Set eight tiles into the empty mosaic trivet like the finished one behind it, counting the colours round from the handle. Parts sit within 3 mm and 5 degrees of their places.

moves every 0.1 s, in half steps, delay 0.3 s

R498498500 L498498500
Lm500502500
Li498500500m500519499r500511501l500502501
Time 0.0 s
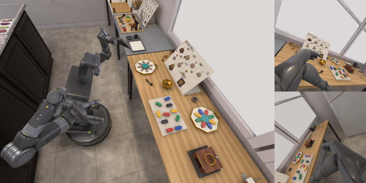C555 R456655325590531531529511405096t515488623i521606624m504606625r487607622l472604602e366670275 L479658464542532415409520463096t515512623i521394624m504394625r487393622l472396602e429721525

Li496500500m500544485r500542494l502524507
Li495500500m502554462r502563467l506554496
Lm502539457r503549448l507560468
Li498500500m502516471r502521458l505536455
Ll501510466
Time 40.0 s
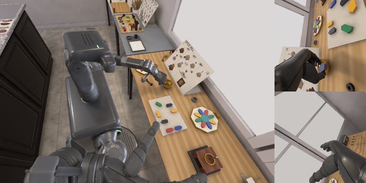C555 R519565259580497559559502420096t515488623i521606624m504606625r487607622l472604602e455610188 L558695414526588541415501553011t515471624i516435625m507455563r490458556l478458551e454663439

L465504584502458502500
L466506586502460500500
L466512586500460500500
L466518586500458500500
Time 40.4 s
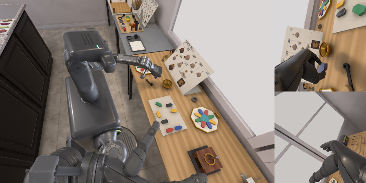C555 R519565259580497559559502420096t515488623i521606624m504606625r487607622l472604602e455610188 L551694429515588546405500531011t515471624i516435625m507455563r490457556l478458551e449661441

L466524586500458500500
L469532580500462500500
L474542568500468500500
L481546547502476502500
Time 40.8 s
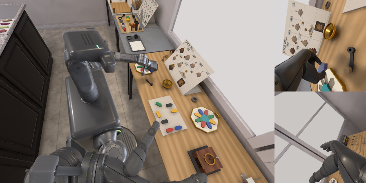C555 R519565259580497559559502420096t515488623i521606624m504606625r487607622l472604602e455610188 L543696447502588548400500503011t515471624i516435625m507455563r490457556l478458551e443659442

L490538525502488502500
L499524508
hold
L502502500500500500500
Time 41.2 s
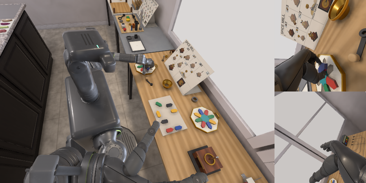C555 R519565259580497559559502420096t515488623i521606624m504606625r487607622l472604602e455610188 L536705461490588547402500479011t515471624i516435625m507455563r490457556l478458551e440661441

hold
hold
hold
hold
hold
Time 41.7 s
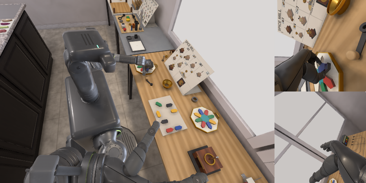C555 R519565259580497559559502420096t515488623i521606624m504606625r487607622l472604602e455610188 L536707462489587547402500478011t515471624i516435625m507455563r490457556l478458551e440662441

L504498498
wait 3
L502500500
L500502498
L500504498
L500508498500498500500
L502510500
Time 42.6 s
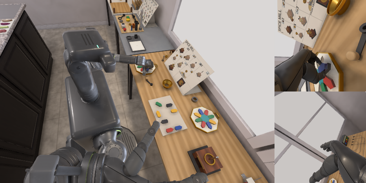C555 R519565259580497559559502420096t515488623i521606624m504606625r487607622l472604602e455610188 L536707461489587547402500478011t515471624i516435625m507455563r490457556l478458551e440662441

L502512502
L502510502
L502510502
L502508500
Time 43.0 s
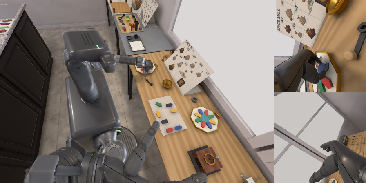C555 R519565259580497559559502420096t515488623i521606624m504606625r487607622l472604602e455610188 L536709461489587547403500477011t515471624i516435625m507455563r490457556l478458551e440662440

L502506500
hold
hold
hold
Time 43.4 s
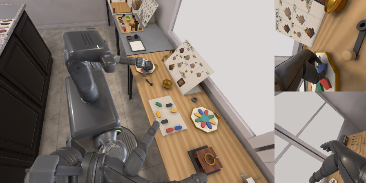C555 R519565259580497559559502420096t515488623i521606624m504606625r487607622l472604602e455610188 L536711461489587547403500477011t515471624i516435625m507455563r490457556l478458551e440663440

hold
L500502500
hold
L502500500
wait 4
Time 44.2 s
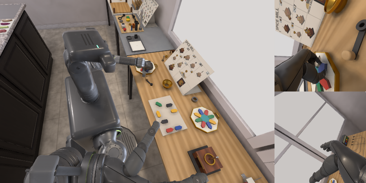C555 R519565259580497559559502420096t515488623i521606624m504606625r487607622l472604602e455610188 L536711461489587547403500477011t515471624i516435625m507455563r490457556l478458551e440663440

hold
L502498502t502492498i501508498
Lt500497499i500503499
Lt500501500i500499500
L502498500t500501500i500499500
Lt500502500i500498500
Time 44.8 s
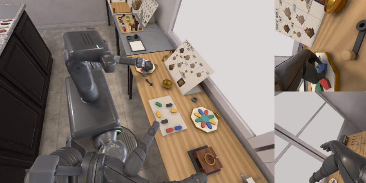C555 R519565259580497559559502420096t515488623i521606624m504606625r487607622l472604602e455610188 L536711461489587547403500477011t516471624i516434625m507455563r490457556l478458551e440663440

Lt500502500i500498500
hold
Lt500502500i500499500m500501505r500502503l500500502
L502498500t500503500i500498500m500502507r500502506l501502505
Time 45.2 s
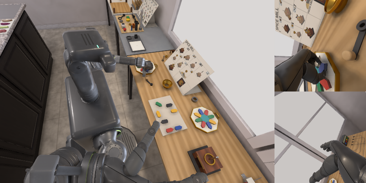C555 R519565259580497559559502420096t515488623i521606624m504606625r487607622l472604602e455610188 L536711461489587547403500477014t515473624i515432625m507455563r490457556l478458551e440663440

L502488498500502500500m500502508r500501504l500501503
L502476494t500502501m500500506r500499505l501502505
L505458480500506500500
L509444461500512500500r500499503
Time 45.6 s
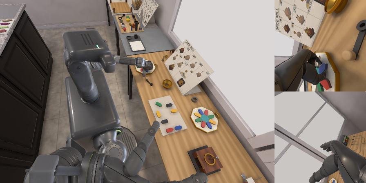C555 R519565259580497559559502420096t515488623i521606624m504606625r487607622l472604602e455610188 L536711461489587547403500477017t515475624i515430625m507456567r490459559l478459553e440663440

L516440433500520500500m500500501r500500502l500500502
L520446410500526502500
L523456396500532502500r500501501
L525464392500534500500r500501501
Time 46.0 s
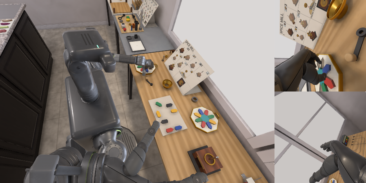C555 R519565259580497559559502420096t515488623i521606624m504606625r487607622l472604602e455610188 L537703458491587548402500482020t515478625i515429625m507456573r490458564l479461558e440661441

L523472390498534500500
L523478388498534500500
L523482390500534500500
L525486388500534500500
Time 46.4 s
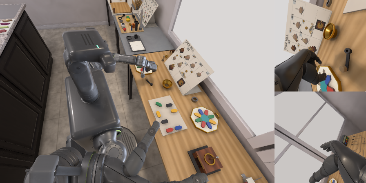C555 R519565259580497559559502420096t515488623i521606624m504606625r487607622l472604602e455610188 L542693436503587549400500505020t515478625i515429625m507457574r490459566l478461559e445662441

L525488388500534500500
L525492388498534502500
L525494388498534502500
L525496390500534500500
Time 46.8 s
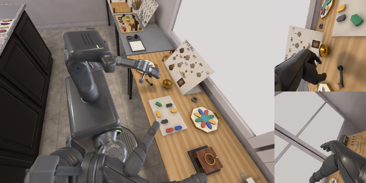C555 R519565259580497559559502420096t515488623i521606624m504606625r487607622l472604602e455610188 L546690416513587547403500525020t515478625i515429625m507457574r490460566l478461560e451665438

L525500390500534500500e558516470
L525502390500534500500
L525504390498536500500
L523504390498536500500
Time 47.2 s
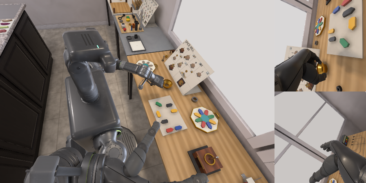C555 R519565259580497559559502420096t515488623i521606624m504606625r487607622l472604602e455610188 L551689393523587543412500547020t515478625i515429625m507457574r490460566l478461560e463670433

L523506390498534500500
L523510390498534500500
L525514392498534500500
L525514392500534500500
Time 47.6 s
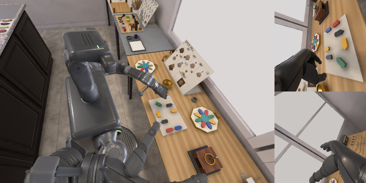C555 R519565258581497559559502420096t515488623i521606624m504606625r487607622l472604602e455610188 L556690368533587535428500569020t515478625i515429625m507457574r490460566l478461560e478673422

L525518394500534500500
L523522392498534498500
L523528396498532498500
L521534400498532500500
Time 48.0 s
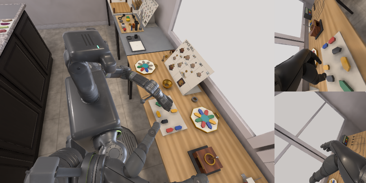C555 R519565258581497559559502420096t515488623i521606624m504606625r487607622l472604602e455610188 L560692348539588528443499582020t515478625i515429625m507457574r490460566l478461560e486675414

L521540416500528500500
L516542435500522500500
L509538461498514500500
L505530482
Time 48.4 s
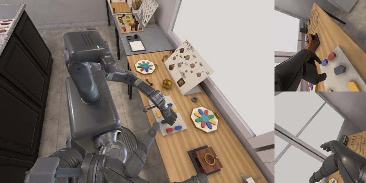C555 R519565258581497559559502420096t515488623i521606624m504606625r487607622l472604602e455610188 L565697327545587518463500593020t515478625i515429625m507457574r490460566l478461560e495676402

L502518498
hold
hold
hold
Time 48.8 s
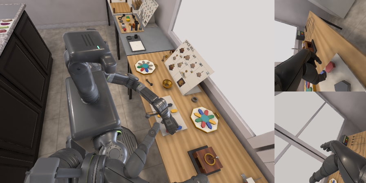C555 R519565258580497559559502420096t515488623i521606624m504606625r487607622l472604602e455610188 L568705317546588513473500596020t515478625i515429625m507457574r490460566l478461560e497677396

hold
hold
hold
L500498504
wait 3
L502508504500502500500
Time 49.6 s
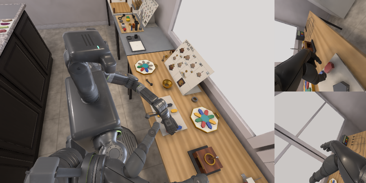C555 R519565258580497559559502420096t515488623i521606624m504606625r487607622l472604602e455610188 L567706317547588513473500596020t515478625i515429625m507457574r490460566l478461560e497678396

L504518504
L504528504
L502530502t500496500i500501501
L500524502t500494500i500507501
L500514502i500510500
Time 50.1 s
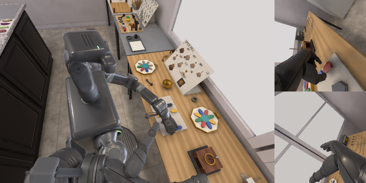C555 R519565258580497559559502420096t515488623i521606624m504606625r487607622l472604602e455610188 L568708317547588513474500597020t515478625i515429625m507457574r490460566l478461560e497678396

Lt500495500i500507500
Lt500498499i500504499
L502502504t501492498i501508498m500500499r500500499l501500499
Lt502488497i502513496m500500497r500500497l501500497
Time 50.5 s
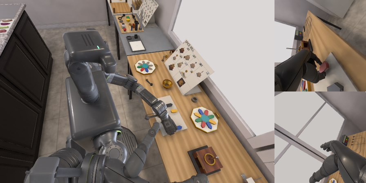C555 R519565258580497559559502420096t515488623i521606624m504606625r487607622l472604602e455610188 L568712317547587512474500597012t515473625i515435626m507457574r490460566l478461560e495680396

Lt501486496i502514495
L500494504m500500497r500500497l501500497
L500484506i502513496m500500497r500500497
L499464516500498500500m500500497l500500498
L496448536500496500500m500500497r500500497l500500498
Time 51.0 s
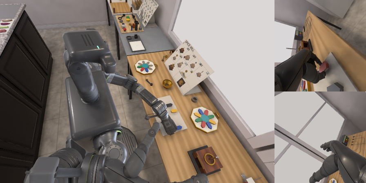C555 R519565258580497559559502420096t515488623i521606624m504606625r487607622l472604602e455610188 L568712317547588512474500597011t515472624i515436625m507456571r490460563l479461557e495680396

L492440563500492500500
L488440589500488500500m500500497r500499497l500499498
L483448609500486500500
L484460617500486500500m500500497r500499498l500499498
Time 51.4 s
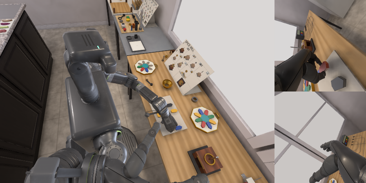C555 R519565258580497559559502420096t515488623i521606624m504606625r487607622l472604602e455610188 L567705321547587514473500596011t515472624i515436625m507456567r490460560l479461554e496678399

L482470619500486500500
L484476619500484500500
L482480619500484502500m500499499r500499499l500499499
L482484621500484502500
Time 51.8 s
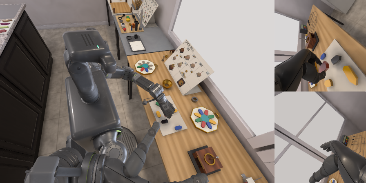C555 R519565258580497559559502420096t515488623i521606624m504606625r487607622l472604602e455610188 L563695346545587518463500593011t515472624i515436625m507456564r490459557l478459552e487672417

L482488623500486500500
L482492625500484500500
L484494621500484500500
L484494621500484500500
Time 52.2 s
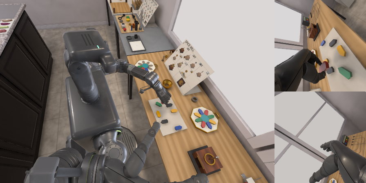C555 R519565258580497559559502420096t515488623i521606624m504606625r487607622l472604602e455610188 L560691366543587522454500589011t515472624i515436625m507455563r490458556l478458551e477669427

L482496621500486502500
L482500623500486502500
L484502623500484500500
L484504621500484500500
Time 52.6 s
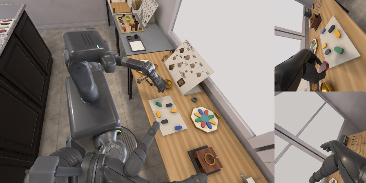C555 R519565259580497559559502420096t515488623i521606624m504606625r487607622l472604602e455610188 L556690391541587527445501583011t515472624i515436625m507455563r490458556l478458551e462662438

L482504621502484500500
L482504621502484500500
L484508619500484500500
L484510621500484502500
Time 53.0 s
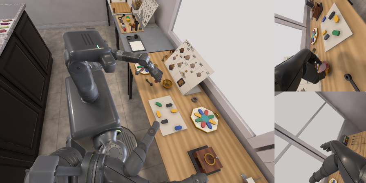C555 R519565259580497559559502420096t515488623i521606624m504606625r487607622l472604602e455610188 L552691415538588530436500577011t515472624i515436625m507455563r490458556l478458551e449655444

L484512623500484500500
L482514621500484500500
L482516621500484500500
L484518619502486502500
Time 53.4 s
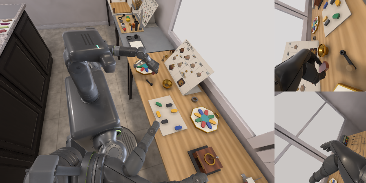C555 R519565259580497559559502420096t515488623i521606624m504606625r487607622l472604602e455610188 L548692440534588535428500570011t515472624i515436625m507455563r490458556l478458551e440649446

L484524617502486500500
L484530615502486500500e512504499
L485536607500486500500
L490536591500488500500
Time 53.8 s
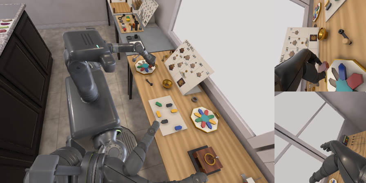C555 R519565259580497559559502420096t515488623i521606624m504606625r487607622l472604602e455610188 L543696467530587538421500561011t515472624i515436625m507455563r490458556l478458551e438648446

L492538563500490500500
L496532536
L499524514502498502500
hold
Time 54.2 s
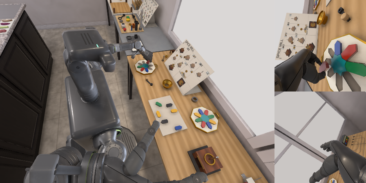C555 R519565259580497559559502420096t515488623i521606624m504606625r487607622l472604602e455610188 L540703485527588540416501555011t515472624i515436625m507455563r490458556l478458551e441650445

hold
hold
hold
hold
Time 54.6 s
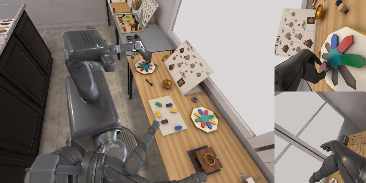C555 R519565259580497559559502420096t515488623i521606624m504606625r487607622l472604602e455610188 L540707488526587541416500554011t515472624i515436625m507455563r490458556l478458551e444653445

L504498498
hold
L504498498
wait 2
L504500500
L506500502498500498500
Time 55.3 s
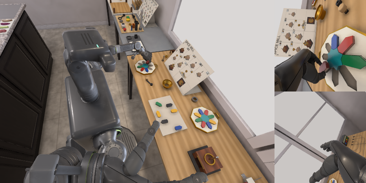C555 R519565259580497559559502420096t515488623i521606624m504606625r487607622l472604602e455610188 L540707488526587541416500554011t515472624i515436625m507455563r490458556l478458551e444653445

L506504502
L504508500
L502510498
L502510498
L502510498
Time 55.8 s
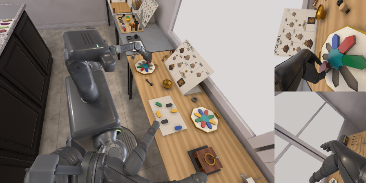C555 R519565259580497559559502420096t515488623i521606624m504606625r487607622l472604602e455610188 L541708488527588540416501554011t515472624i515436625m507455563r490458556l478458551e445654444

L502510500
L502510500
hold
L502502498
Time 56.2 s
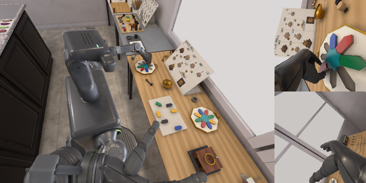C555 R519565259580497559559502420096t515488623i521606624m504606625r487607622l472604602e455610188 L541710488527588540416501554011t515472624i515436625m507455563r490458556l478458551e445654444

L502498500
Lt503487497r499499500
hold
hold
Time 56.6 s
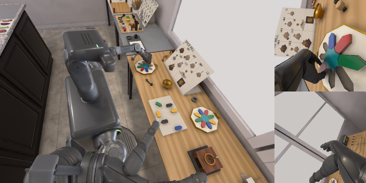C555 R518565259580497559559502420096t515488623i521606624m504606625r487607622l472604602e455610188 L540711488527588540416501553011t515472624i515436625m507455563r490458556l478458551e445655444

hold
hold
L502498498t501492498i501508498
Lt500499500i500501500
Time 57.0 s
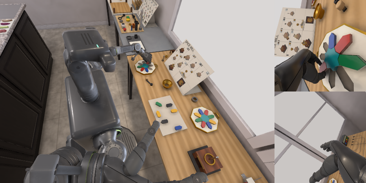C555 R519565259580497559559502420096t515488623i521606624m504606625r487607622l472604602e455610188 L540711488527588540416501554011t516472624i515436625m507455563r490457556l478458551e445655444

Lt500501500i500499500
L504498500t500501500i500499500
Lt500502500i500498500
Lt500502500i500498500
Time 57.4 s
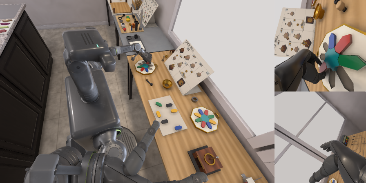C555 R519565259580497559559502420096t515488623i521606624m504606625r487607622l472604602e455610188 L540711488527588540416501554013t516473625i515435626m507455563r490457556l478458551e445655444

Lt500504500i500495500m500501503r500501502l500501502
Lt500503500m500501507r501503504l500501503
L502490498m499502507r500502506l501503504
L502480494m499500506r500501503l501501505
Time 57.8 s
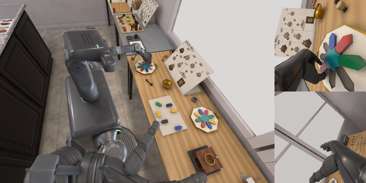C555 R519565259580497559559502420096t515488623i521606624m504606625r487607622l472604602e455610188 L541710488527588540416501554016t515476625i515433626m507455563r490457556l478458551e445655444

L507464478500502500500m500500505r500500502
L513452457500506502500m500500502r500500502l500500503
L521448428498510502500m500500502
L526452408496512502500r500500502l500500502
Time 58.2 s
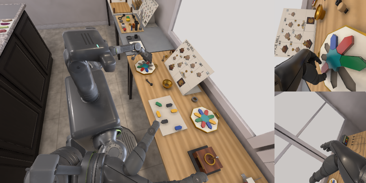C555 R519565259580497559559502420096t515488623i521606624m504606625r487607622l472604602e455610188 L541708487527588540416501554020t515478624i515429626m506457571r490460562l479461556e444654444

L531464392496514502500m500499501r500500502
L533470388496514502500r500500502l501500501
L532478384496516504500
L532480384496516504500r500500501
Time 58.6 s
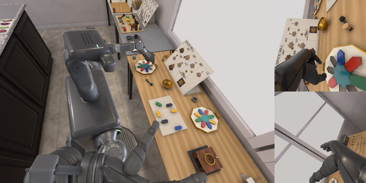C555 R518565259580497559559502420096t515488623i521606624m504606625r487607622l472604602e455610188 L545699472528588537419501559020t515478624i515429626m506457574r490460564l478461559e441650445

L533484386496516502500e526504498
L532488384496516502500
L534490383496516504500
L534490383496516504500
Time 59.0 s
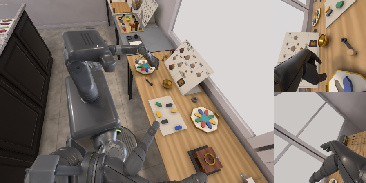C555 R519565259580497559559502420096t515488623i521606624m504606625r487607622l472604602e455610188 L551694449530590533426500567020t515478624i515429626m506456574r490460566l479461560e443651445

L532494384496516504500
L532496384496516502500
L532498384496516502500
L532498384498516502500
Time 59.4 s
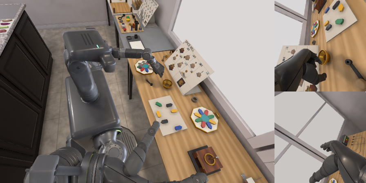C555 R519565259580497559559502420096t515488623i521606624m504606625r487607622l472604602e455610188 L557692425531591527434500575020t515478624i515429626m506456574r490460566l479461560e451653444

L532500384498514504500
L532502384498514504500
L533504386496516504500
L532504384496516504500
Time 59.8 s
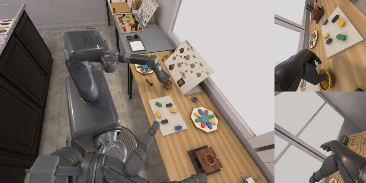C555 R519565259580497559559502420096t515488623i521606624m504606625r487607622l472604602e455610188 L564692399532592522443500582020t515478624i515429626m506456574r490460566l479461560e467659437

L533506386496516504500
L533506386498516502500
L533510386498516504500
L533510388498514504500
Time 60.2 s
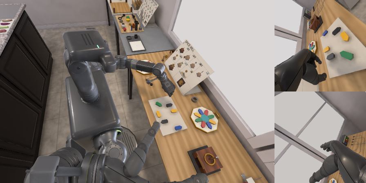C555 R519565259581497559559502420096t515488623i521606624m504606625r487607622l472604602e455610188 L569693378531593518451500587020t515478624i515429626m506456574r490460566l479461560e478662431

L533514386498516504500e566502432
L533516386498516502500e561500428
L531518388498516502500
L531522390498514504500
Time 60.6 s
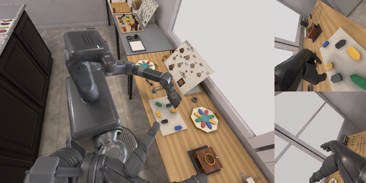C555 R519565258581497559559502420096t515488623i521606624m504606625r487607622l472604602e455610188 L576695355530594513461499592020t515478624i515429626m506456574r490460566l479461560e492665418

L527528400498514504500
L525532416498512502500
L516532443498508500500
L510528469498504500500
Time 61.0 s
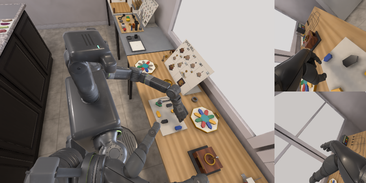C555 R519565258581497559559502419096t515488623i521606624m504606625r487607622l472604602e455610188 L582700329528595509472499596020t515478624i515429626m506456574r490460566l479461560e506665398

L503518490
hold
L500500502
hold
